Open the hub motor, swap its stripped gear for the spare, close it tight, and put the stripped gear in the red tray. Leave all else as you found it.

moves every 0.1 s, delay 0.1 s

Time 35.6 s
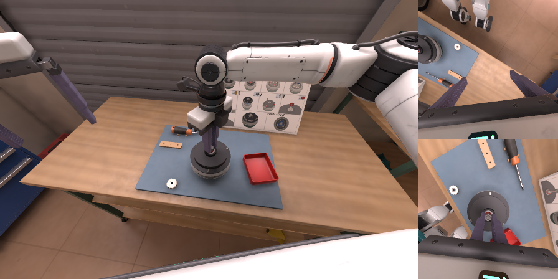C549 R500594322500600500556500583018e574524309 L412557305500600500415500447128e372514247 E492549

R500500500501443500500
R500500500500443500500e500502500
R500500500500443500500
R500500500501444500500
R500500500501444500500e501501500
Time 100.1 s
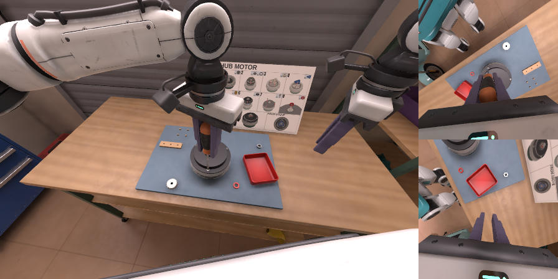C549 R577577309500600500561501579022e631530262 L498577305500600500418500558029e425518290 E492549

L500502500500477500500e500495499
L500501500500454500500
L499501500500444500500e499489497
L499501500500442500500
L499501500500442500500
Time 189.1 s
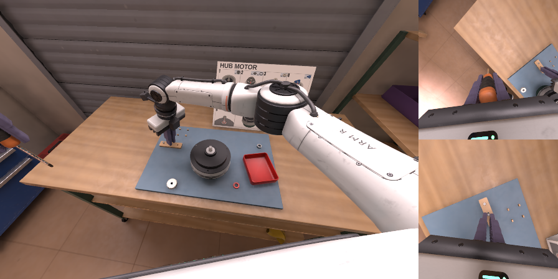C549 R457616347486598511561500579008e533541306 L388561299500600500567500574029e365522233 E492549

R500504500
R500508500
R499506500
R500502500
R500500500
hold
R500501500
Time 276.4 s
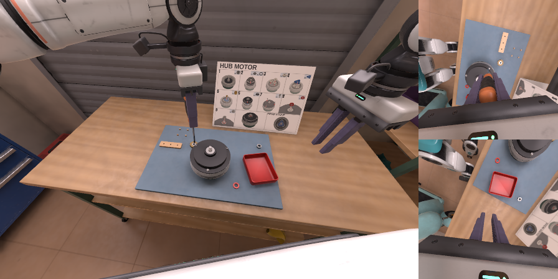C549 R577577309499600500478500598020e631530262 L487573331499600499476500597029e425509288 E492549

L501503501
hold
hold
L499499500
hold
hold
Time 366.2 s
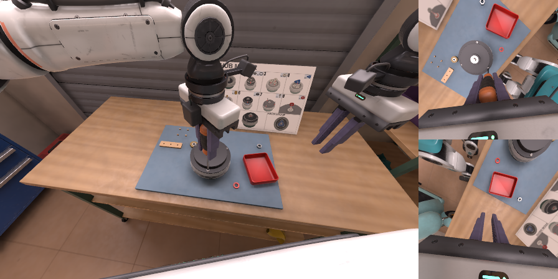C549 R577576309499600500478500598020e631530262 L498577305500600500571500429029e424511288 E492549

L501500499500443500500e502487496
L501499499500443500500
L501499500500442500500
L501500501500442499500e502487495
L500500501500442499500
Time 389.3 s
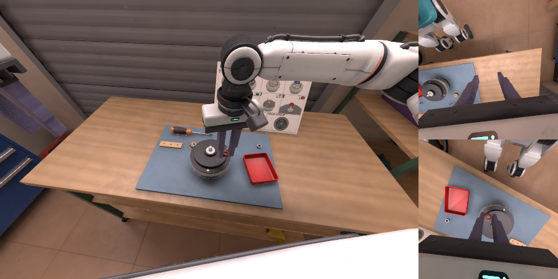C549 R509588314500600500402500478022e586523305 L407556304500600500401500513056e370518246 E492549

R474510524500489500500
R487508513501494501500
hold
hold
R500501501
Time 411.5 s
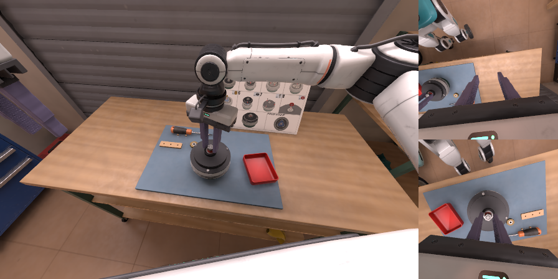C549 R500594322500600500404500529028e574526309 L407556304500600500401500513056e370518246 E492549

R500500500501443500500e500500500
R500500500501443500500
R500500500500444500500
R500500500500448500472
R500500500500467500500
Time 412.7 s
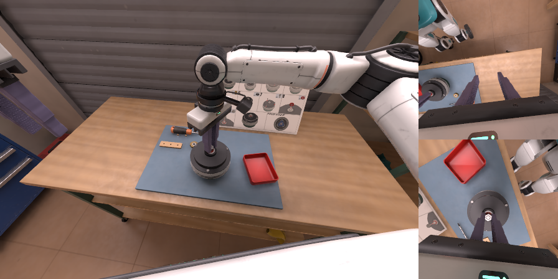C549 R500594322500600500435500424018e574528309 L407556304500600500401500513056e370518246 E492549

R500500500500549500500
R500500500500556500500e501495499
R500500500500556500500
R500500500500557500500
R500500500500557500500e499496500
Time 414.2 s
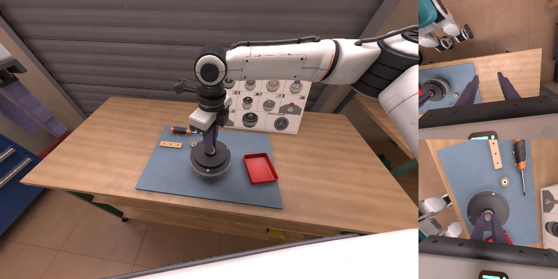C549 R500594322500600500561500579018e574522308 L407556304500600500401500513056e370518246 E492549

R500500501500557500500
R500500501500556500500e500494499
R500500501500556500500
R500500501500557500500
R500500501500557500500e498494499
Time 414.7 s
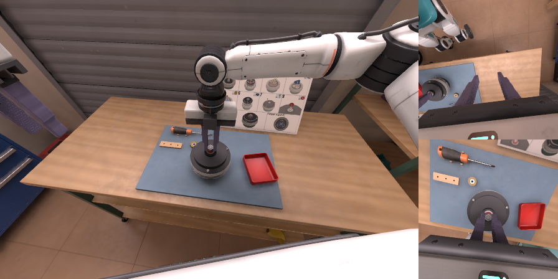C549 R500595322500600500599500483018e573519308 L407556305500600500401500513056e370518246 E492549

R500500501500557500500
R500500501500557500500e499492498
R500500501500553500510
R500500501500532500500
R500500500500511500500
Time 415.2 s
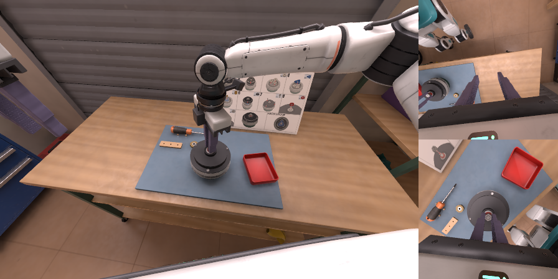C549 R500594322500600500537500407018e573515307 L407556304500600500401500513056e370518246 E492549

hold
hold
hold
hold
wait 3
R500500500500476500500
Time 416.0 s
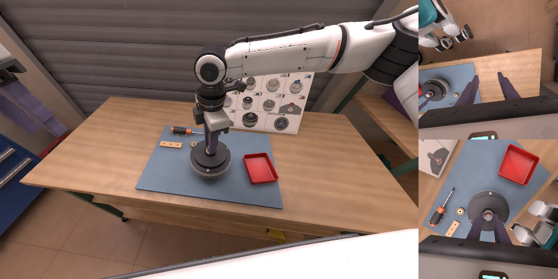C549 R500594322500600500534500406028e573515307 L407556304500600500401500513056e370518246 E492549

R500500500500451500500e501504501
R500500501500444500500
R500501500500444500500
R500501500500443500500e501506501
R501500500501443500500
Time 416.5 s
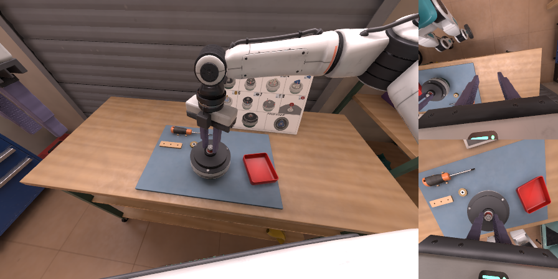C549 R500595322500600500591500458028e573518308 L407556304500600500401500513056e370518246 E492549

R500500500501443500500
R500500500500443500500e500504501
R500500500500444499500
R500500500500444500500
R500500500500443500500e499505501
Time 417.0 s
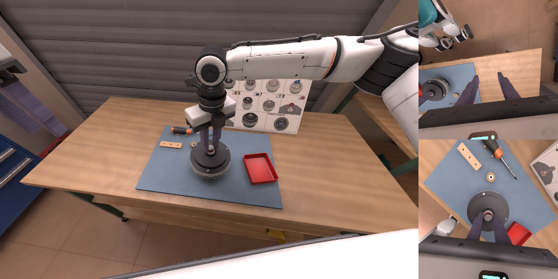C549 R500595322500600500579500561028e574521308 L407556304500600500401500513056e370518246 E492549

R500500501500443500500
R500500500500443500500
R500500500501444500500e501502500
R500500500501444500500
R500500500500443500500
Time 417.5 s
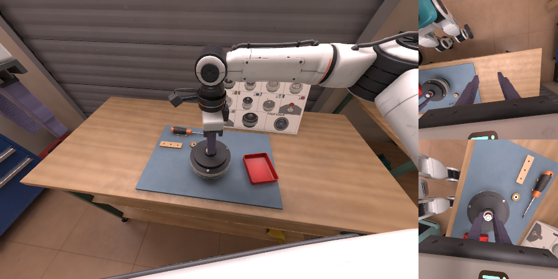C549 R500594322500600500471500596028e574524309 L407556304500600500401500513056e370518246 E492549

R500500500500443500500e499504501
R500500500500443500500
R500500500500443500500
R500500500501444500500e500502500
R500500500501444500500
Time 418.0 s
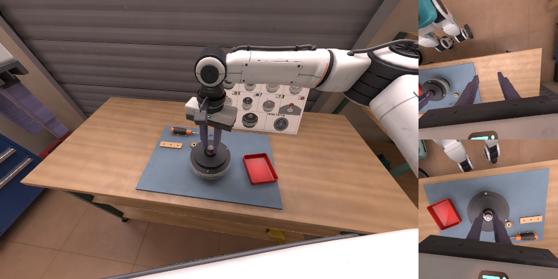C549 R500595322500600500404500529028e574527309 L407557304500600500401500513056e370518246 E492549

R500500500500443500500
R500500500500443500500e500501500
R500500500500447500472
R500500500500468500500
R500500500500489500500
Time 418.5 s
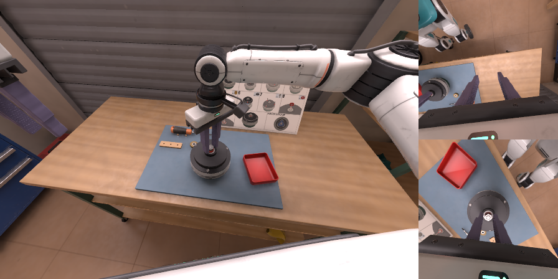C549 R500594322500600500428500430028e574527309 L407556304500600500401500513056e370518246 E492549

R500500500
hold
hold
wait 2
R500500500500525500500
R500500500500549500500e499497500
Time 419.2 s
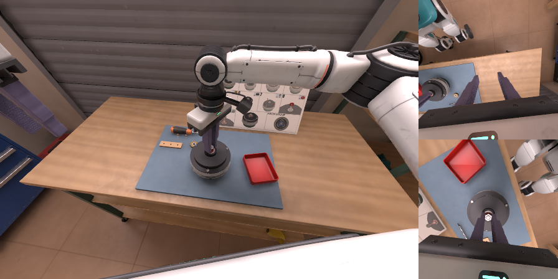C549 R500594322500600500432500427018e574527309 L407556304500600500401500513056e370518246 E492549

R500500500500556500500
R500500500500556500500e499496500
R500500500500556500500
R500500500500557500500e501494499
R500500500500557500500
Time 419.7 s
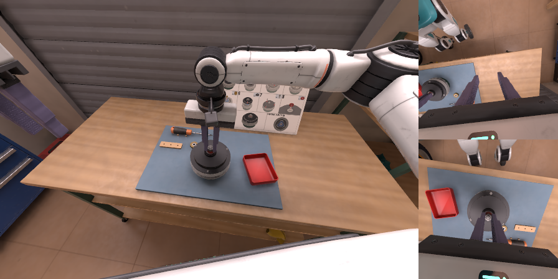C549 R500595322500600500403500525018e574526309 L407557304500600500401500513056e370518246 E492549

R500500500500557500500
R500500500500557501500
R500500500500557500500e501494499
R499500500500557500500
R499500500500556500500
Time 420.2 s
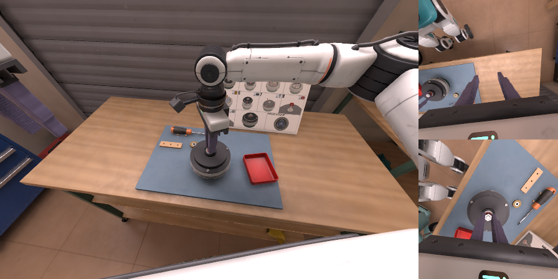C549 R500595322500600500478500598018e574524309 L407556304500600500401500513056e370518246 E492549

R499500500500556500500e500494499
R499500500500557500500
R499500501500557500500
R500500501500557500500
R500500501500557500500e500493499
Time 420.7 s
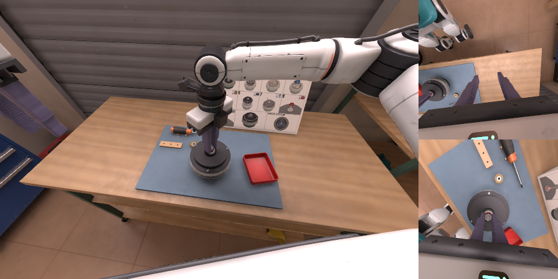C549 R500594322500600500576500564018e573521308 L407556304500600500401500513056e370518246 E492549

R500500501500557500500
R500500501500556500500
R500500501500556500500e499494499
R500500501500557500500
R500500501500557500500
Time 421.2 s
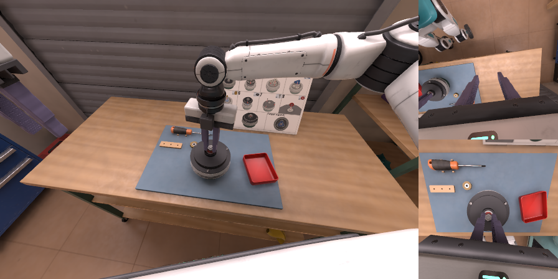C549 R500595322500600500593500462018e573519308 L407556304500600500401500513056e370518246 E492549

R500500501500557500500e499492498
R500500501500553500510
R500500501500533500500
hold
hold
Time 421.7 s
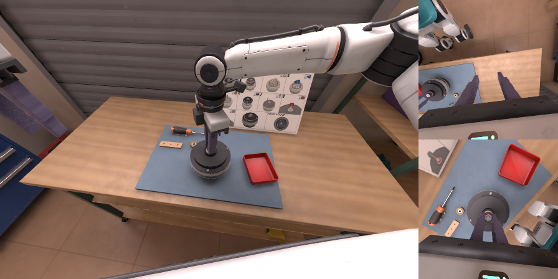C549 R500595322500600500534500406018e573515307 L407556304500600500401500513056e370518246 E492549

hold
R500500499500500500500
hold
R500500500
hold
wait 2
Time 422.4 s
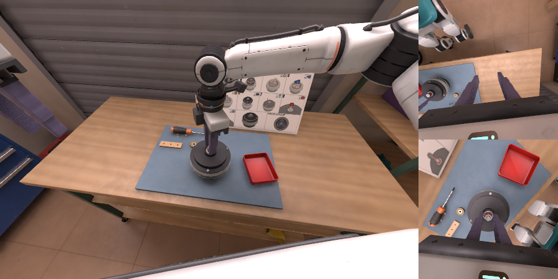C549 R500595322500600500533500406028e573515307 L407556304500600500401500513056e370518246 E492549

R500500500500476500500
R500500500500451500500e501504501
R500500500500444500500
R500500499500444500500
R500500500500443500500e501506501
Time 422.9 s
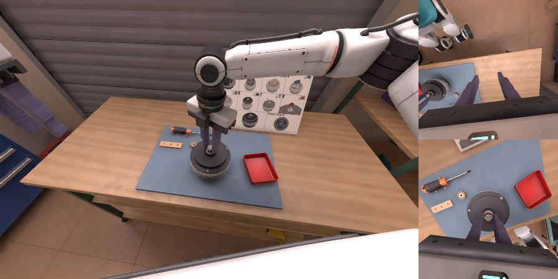C549 R500595322500600500586500449028e573517308 L407556304500600500401500513056e370518246 E492549

R501500500500443500500
R500500500500443500500
R500501500500443500500e499504501
R500501500501444500500
R500500500501444500500
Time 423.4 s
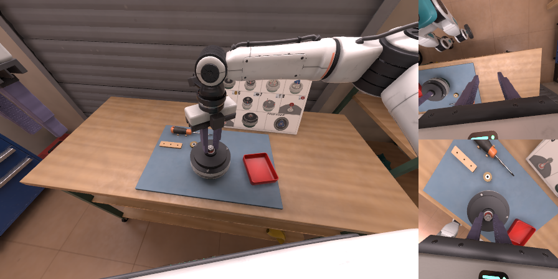C549 R500595322500600500585500553028e574521308 L407556304500600500401500513056e370518246 E492549

R500500500500443499500
R500500501500443500500e500501500
R500500500500443500500
R500499500501443500500
R500500500500443500500
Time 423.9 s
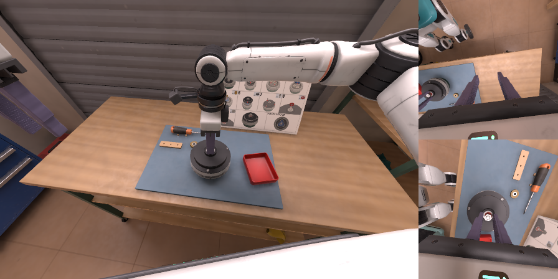C549 R500595322500600500492500600028e574523308 L407556304500600500401500513056e370518246 E492549

R500501500500444500500e501502500
R500500500500444500500
R500499500501443500500
R500500500501443500500
R500501500500443500500e501501500
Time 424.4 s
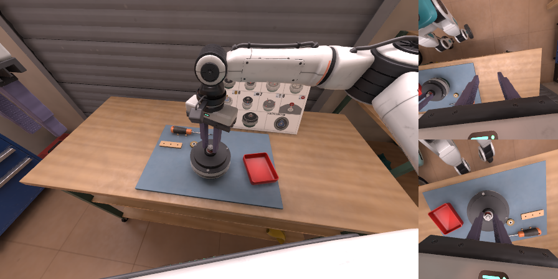C549 R500594322500600500408500539028e574525309 L407556304500600500401500513056e370517246 E492549

R500500500500444500500
R500499500500444500500
R500500500500443500500
R500501500500447500472e501501500
R500500500500468500500
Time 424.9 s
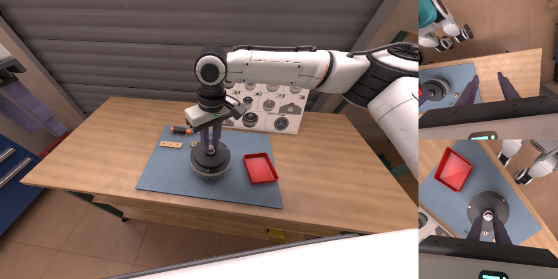C549 R500595322500600500428500430028e574527309 L407556304500600500401500513056e370518246 E492549

R500499500500489500500
hold
hold
hold
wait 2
R500501500500525500500
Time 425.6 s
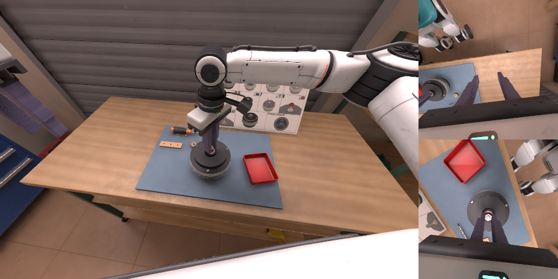C549 R500595322500600500435500424018e574527309 L407556304500600500401500513056e370518246 E492549

R500501500500549500500
R500501500500556500500e499497500
R500501500500557500500
R500501500500557500500
R500501500500557500500e501494499
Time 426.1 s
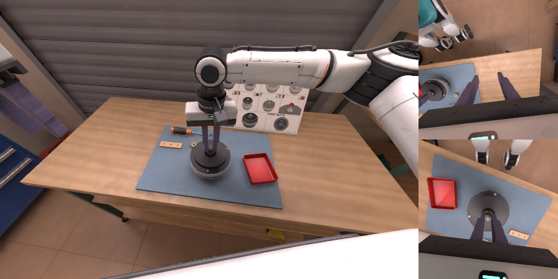C549 R500595322500600500400500505018e574527309 L407556304500600500401500513056e370518246 E492549

R500501500500557500500
R500501500500557500500
R500501500500557500500
R500501500500557500500e498496500
R500501500500557500500
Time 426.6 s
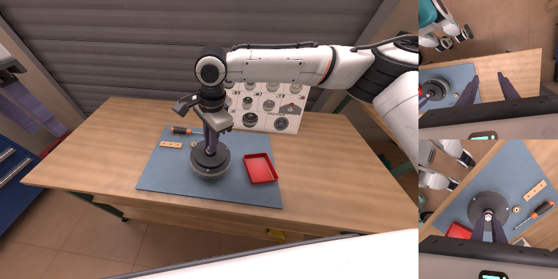C549 R500595322500600500469500595018e574524309 L407556304500600500401500513056e370518246 E492549

R500501500500557500500e501494499
R500501500500557500500
R500501500500557500500
R500501500500558500500e500495499
R500501500500558500500
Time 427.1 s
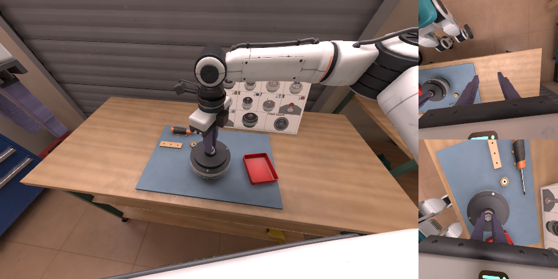C549 R500595322500600500562500578018e574522308 L407556304500600500401500513056e370518246 E492549

R500501501500557500500
R500501501500557500500e500494499
R500501501500557500500
R500501501500557500500
R500501501500557500500e500494499
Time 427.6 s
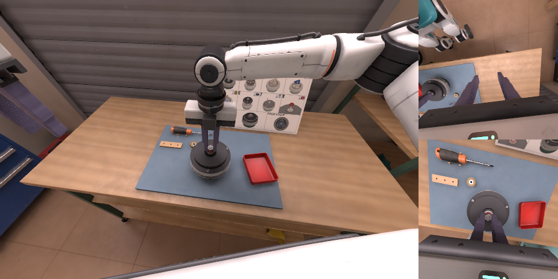C549 R500595322500600500598500480018e573519308 L407556305500600500401500513056e370518246 E492549

R500501501500553500500
R500501500500534500500
R500501500501513500500
hold
hold
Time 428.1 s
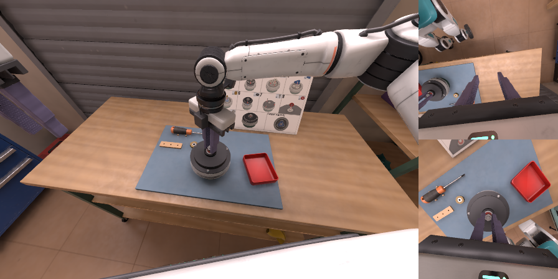C549 R500595322500600500569500427018e573517308 L407557304500600500401500513056e370518246 E492549

R500501500500501500513
hold
hold
hold
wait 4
R499487502500502500500
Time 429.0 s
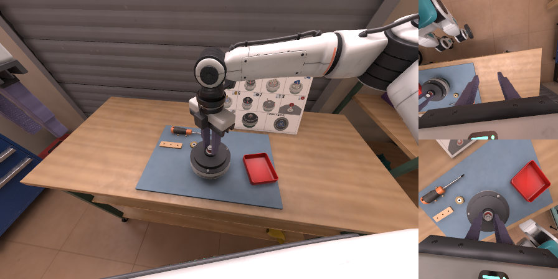C549 R500595322500600500568500427031e573518308 L407556304500600500401500513056e370518246 E492549

R496477506500504500517
R486481520500509500500
R475491534500514500500e468498503
R469498542500516500500e458502503
R469504543500517500500e455509502
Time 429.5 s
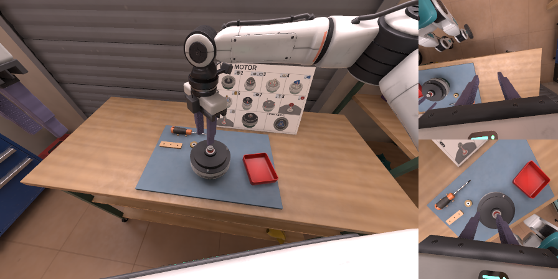C549 R494588331500600500557500418048e565515308 L407556304500600500401500513056e370518246 E492549

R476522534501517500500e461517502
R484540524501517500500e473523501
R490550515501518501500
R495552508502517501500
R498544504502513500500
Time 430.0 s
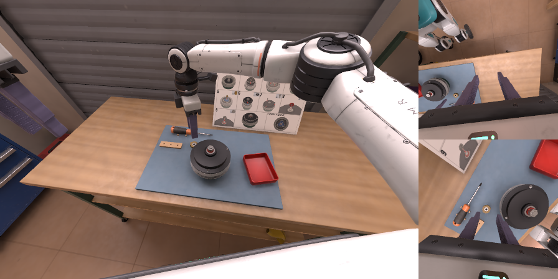C549 R482602347500600499527499404048e546525309 L407556304500600500401500513056e370518246 E492549

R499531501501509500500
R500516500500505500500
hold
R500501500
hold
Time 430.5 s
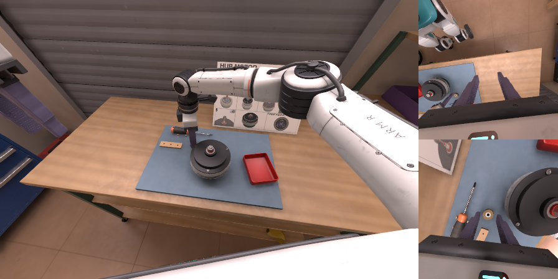C549 R482616347500600500513500401048e544533309 L407556304500600500401500513056e370518246 E492549

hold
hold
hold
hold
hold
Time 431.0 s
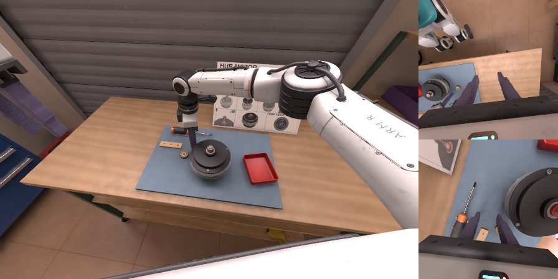C549 R482617348500600500513500401048e544533309 L407556304500600500401500513056e370518246 E492549

R500483500
R499465498e504478499
R494456491e501472498
R489461485500501500500
R489487485
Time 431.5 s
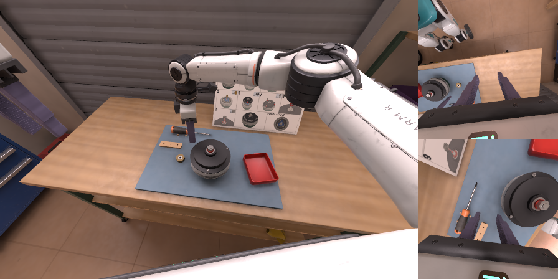C549 R481604346500600500513500401048e545525309 L407556304500600500401500513056e370518246 E492549

R492515488
R496530494 L500500501
R498531498
R499529500
R500525500
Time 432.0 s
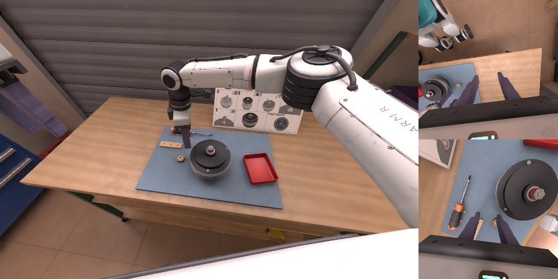C549 R477610341500600500512500401048e543528309 L407556305500600500401500513056e370518246 E492549

R500515500
R500505500
hold
hold
hold
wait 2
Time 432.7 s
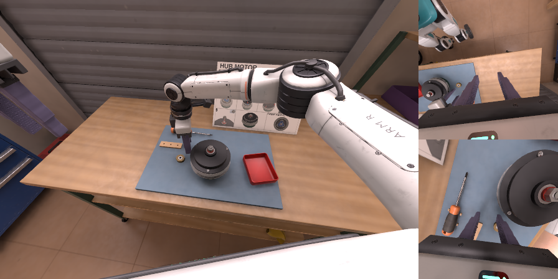C549 R477617341500600500512500401048e543532309 L407556305500600500401500513056e370518246 E492549

R500488500e500491500
R500477500e503484499
R500472500e502483499
R500472499
R499471498500498500500
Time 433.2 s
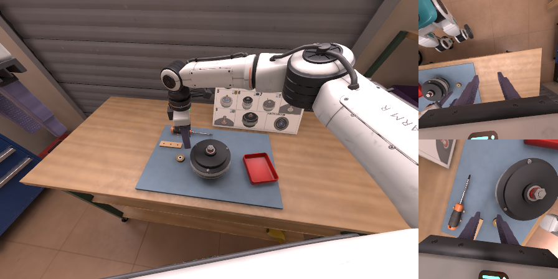C549 R477606341500600500512500401048e543527309 L407556305500600500401500513056e370518246 E492549

R496474494500497500500
R487487482500493500500
R480506471500489500500
R483526476500488500500
R490540487500489500500e491518500
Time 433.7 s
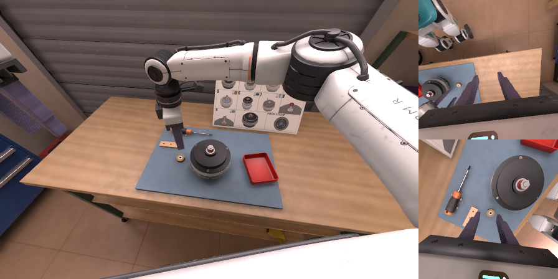C549 R471601332500600501525501403048e542522308 L407556305500600500401500513056e370518246 E492549

R496540495499490500500
R499529498500493500500
R500515499500496500500
hold
hold
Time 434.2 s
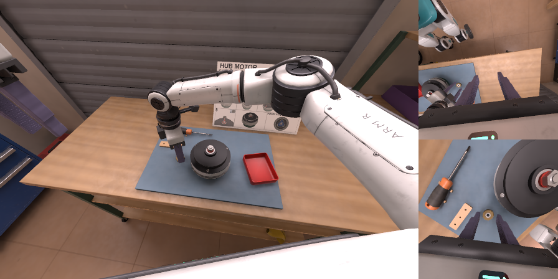C549 R469617329500600500538500407048e539531308 L407556305500600500401500513056e370518246 E492549

hold
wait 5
R500509501
R500516501
R500515500
R500509500
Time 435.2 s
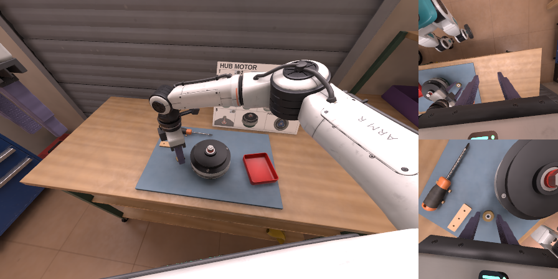C549 R469621330500600500538500407048e538534308 L407556305500600500401500513056e370518246 E492549

R500504500
hold
hold
R500500500500500500460
R500500500500500500460
R500500500500500500460
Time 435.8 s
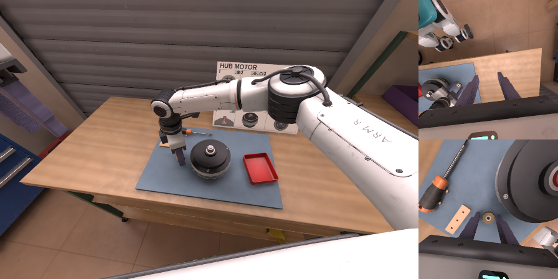C549 R469622330500600500538500407048e538535308 L407556305500600500401500513056e370518246 E492549

hold
R499500500500500500490
R500500500500500500490
R500500500500500500490
hold
hold
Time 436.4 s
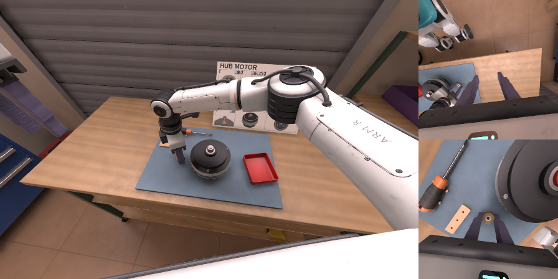C549 R469622330500600500538500407034e538535308 L407556305500600500401500513056e370518246 E492549

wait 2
R500482500
R501462499e505477501
R504448499500501500500e509467500
R508443498
R518444497
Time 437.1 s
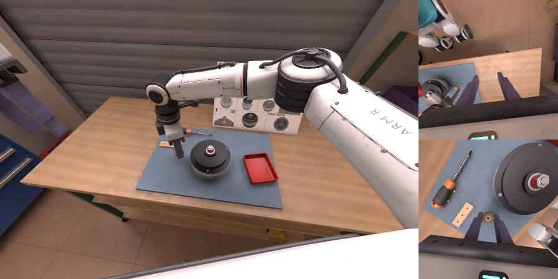C549 R470608329500600500537500407034e540526308 L407556305500600500401500513056e370518246 E492549

R529451496
R544470493
R556489491e555487499
R561499491e559492495
R561501490e559497491
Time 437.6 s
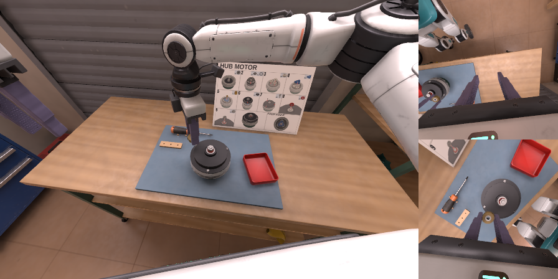C549 R489587326499600501537501407034e562513308 L407556305500600500401500513056e370518246 E492549

R561501490e558501487
R562501490e557502482
R562502490499501499500e556504477
R561503490e553507473
R558510491e549512471
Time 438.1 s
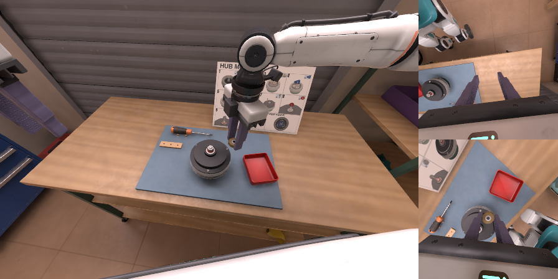C549 R523587321499600501537501407034e595513299 L407556305500600500401500513056e370518246 E492549

R553520492e543516471
R539538494e529520480
R523551496e514523492
R510548498e504518500
R503536499
